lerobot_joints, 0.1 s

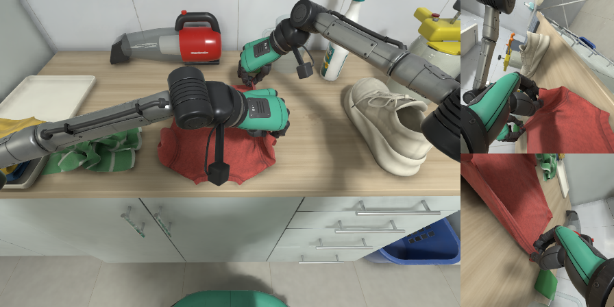R joints 84 22 -76 55 97 -57 -79, 680 -66 919, 44 -5 -90, -7 99 -8, 0, tips 17 43 123, 23 57 125, 5 53 123, -10 43 56, -22 42 51. L joints 69 35 -74 119 48 -50 -7, 451 -76 950, 48 -13 -87, -7 98 -18, 0, tips 17 -42 123, 24 -56 125, 5 -50 123, -10 -43 56, -22 -42 51. Torso joints 251. Base. Head 0 46. Camera 130 0 1295, 61 0 -80, 0 -100 0
{"right_j1.pos": 83.8, "right_j2.pos": 22.1, "right_j3.pos": -75.5, "right_j4.pos": 54.8, "right_j5.pos": 97.3, "right_j6.pos": -57.0, "right_j7.pos": -78.9, "right_grip.pos": 0, "right_thumb_x.pos": 16.9, "right_thumb_y.pos": 43.2, "right_thumb_z.pos": 122.6, "right_index_x.pos": 23.2, "right_index_y.pos": 56.7, "right_index_z.pos": 125.3, "right_middle_x.pos": 5.4, "right_middle_y.pos": 52.6, "right_middle_z.pos": 123.3, "right_ring_x.pos": -10.0, "right_ring_y.pos": 43.0, "right_ring_z.pos": 55.9, "right_little_x.pos": -21.9, "right_little_y.pos": 41.6, "right_little_z.pos": 51.1, "left_j1.pos": 69.3, "left_j2.pos": 35.2, "left_j3.pos": -73.6, "left_j4.pos": 119.3, "left_j5.pos": 48.3, "left_j6.pos": -50.1, "left_j7.pos": -7.5, "left_grip.pos": 0, "left_thumb_x.pos": 16.7, "left_thumb_y.pos": -41.8, "left_thumb_z.pos": 123.4, "left_index_x.pos": 24.1, "left_index_y.pos": -55.5, "left_index_z.pos": 125.0, "left_middle_x.pos": 5.2, "left_middle_y.pos": -50.4, "left_middle_z.pos": 123.4, "left_ring_x.pos": -9.9, "left_ring_y.pos": -43.0, "left_ring_z.pos": 55.9, "left_little_x.pos": -21.8, "left_little_y.pos": -41.6, "left_little_z.pos": 50.9, "t1.pos": 250.6, "forward.pos": 0.0, "left.pos": 0.0, "turn_left.pos": 0.0, "pan.pos": 0.1, "tilt.pos": 45.9}

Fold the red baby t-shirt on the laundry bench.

{"right_j1.pos": 84.9, "right_j2.pos": 21.1, "right_j3.pos": -77.3, "right_j4.pos": 55.4, "right_j5.pos": 94.6, "right_j6.pos": -56.6, "right_j7.pos": -76.7, "right_grip.pos": 0, "right_thumb_x.pos": 17.3, "right_thumb_y.pos": 59.2, "right_thumb_z.pos": 115.5, "right_index_x.pos": 22.0, "right_index_y.pos": 46.5, "right_index_z.pos": 122.0, "right_middle_x.pos": 5.2, "right_middle_y.pos": 47.7, "right_middle_z.pos": 120.9, "right_ring_x.pos": -9.9, "right_ring_y.pos": 42.6, "right_ring_z.pos": 55.8, "right_little_x.pos": -21.3, "right_little_y.pos": 40.9, "right_little_z.pos": 51.3, "left_j1.pos": 70.0, "left_j2.pos": 40.1, "left_j3.pos": -73.8, "left_j4.pos": 119.8, "left_j5.pos": 56.3, "left_j6.pos": -45.1, "left_j7.pos": -13.3, "left_grip.pos": 0, "left_thumb_x.pos": 17.4, "left_thumb_y.pos": -58.2, "left_thumb_z.pos": 116.0, "left_index_x.pos": 21.8, "left_index_y.pos": -46.4, "left_index_z.pos": 121.5, "left_middle_x.pos": 5.3, "left_middle_y.pos": -44.7, "left_middle_z.pos": 120.0, "left_ring_x.pos": -10.0, "left_ring_y.pos": -43.3, "left_ring_z.pos": 55.7, "left_little_x.pos": -21.4, "left_little_y.pos": -41.6, "left_little_z.pos": 50.9, "t1.pos": 250.6, "forward.pos": 0.2, "left.pos": 0.0, "turn_left.pos": 0.0, "pan.pos": 0.1, "tilt.pos": 45.9}
